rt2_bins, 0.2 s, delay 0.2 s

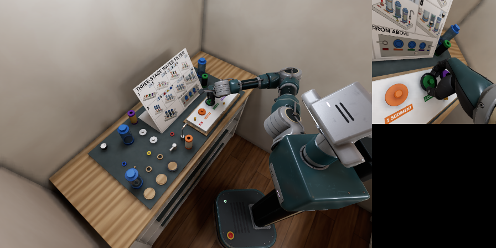R 246 -557 77, 0 0 -100, 9 -100 0, 36, tips 15 22 124, 24 73 125, 6 73 125, -10 40 65, -21 39 59. Base. Camera 429 215 954, -2 -57 -82, -100 5 0

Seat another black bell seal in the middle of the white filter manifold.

0 129 128 125 128 128 128 148 128 128 128 128 128 128 128 128 128 128 128 128 128 128 128 128 128 128
